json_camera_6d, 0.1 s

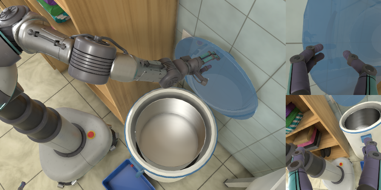R -291 280 713, 54 -62 58, 69 71 12, 83, tips 0 -50 96, 8 49 97, -8 49 97. L 203 -97 771, 83 -23 50, -29 60 75, 28, tips 0 20 96, 8 -20 97, -8 -18 97. Camera 1643, -6 -35 -93
{"right": {"position": [-0.291, 0.280, 0.713], "rotation": [0.483, -0.336, -0.809, 0.693, 0.711, 0.119], "gripper": 0.083, "thumb": [0.000, -0.050, 0.096], "index": [0.008, 0.049, 0.097], "middle": [-0.008, 0.049, 0.097]}, "left": {"position": [0.203, -0.097, 0.771], "rotation": [0.473, 0.766, -0.436, -0.285, 0.601, 0.747], "gripper": 0.028, "thumb": [0.000, 0.020, 0.096], "index": [0.008, -0.020, 0.097], "middle": [-0.008, -0.018, 0.097]}}

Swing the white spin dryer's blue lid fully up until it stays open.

{"right": {"position": [-0.291, 0.280, 0.713], "rotation": [0.483, -0.336, -0.809, 0.693, 0.711, 0.118], "gripper": 0.083, "thumb": [0.000, -0.050, 0.096], "index": [0.008, 0.049, 0.097], "middle": [-0.008, 0.049, 0.097]}, "left": {"position": [0.204, -0.097, 0.772], "rotation": [0.472, 0.766, -0.437, -0.285, 0.602, 0.746], "gripper": 0.030, "thumb": [0.000, 0.020, 0.096], "index": [0.008, -0.019, 0.097], "middle": [-0.008, -0.023, 0.098]}}
